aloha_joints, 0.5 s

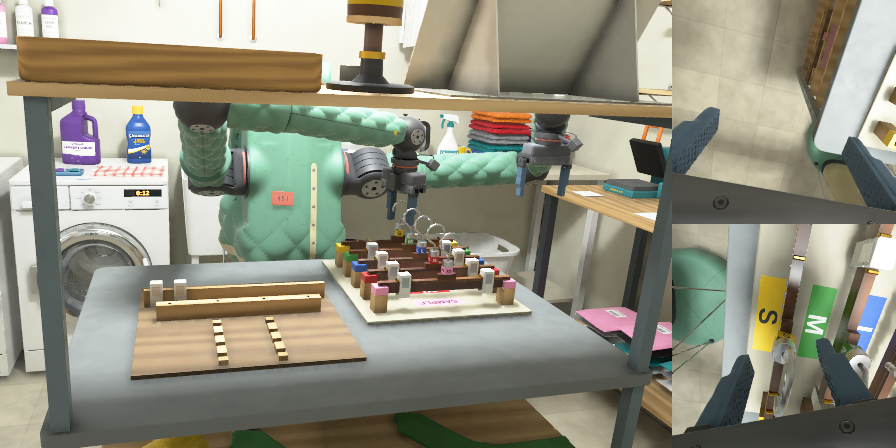R joints 116 9 -92 116 114 -81 -9, 472 203 132, 0 0 -100, 92 40 0, 57. L joints 145 88 -116 119 106 -114 34, 516 565 208, 0 0 -100, 0 -100 0, 110. Torso joints 483. Base. Camera 1830 -345 500, -93 26 -26, 26 97 5
[2.531, 1.533, -2.023, 2.073, 1.854, -1.993, 0.592, 1.00, 2.025, 0.157, -1.607, 2.024, 1.989, -1.410, -0.152, 0.52, 0.483, 0.000, 0.000, 0.000]

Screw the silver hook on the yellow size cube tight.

[2.531, 1.534, -2.023, 2.074, 1.853, -1.993, 0.592, 1.00, 1.888, 0.152, -1.490, 2.026, 1.901, -1.547, -1.185, 0.52, 0.484, 0.000, 0.000, 0.000]
